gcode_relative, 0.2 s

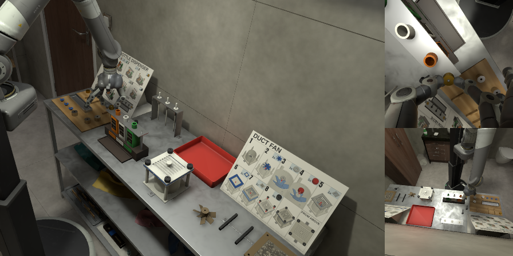R 456 -268 172, 0 0 -100, -17 99 0, 19, tips 0 -23 175, 30 111 167, 0 20 177, -30 112 167. Base. Camera -779 -708 978, 82 2 -57, 11 -99 13

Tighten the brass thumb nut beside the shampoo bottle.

G91 G1 X0.0 Y0.0 Z0.0 A0.0 B0.0 C-8.0 S4.2
M100 (index) 0.0 -4.8 3.2
M100 (ring) 0.0 -4.8 3.1
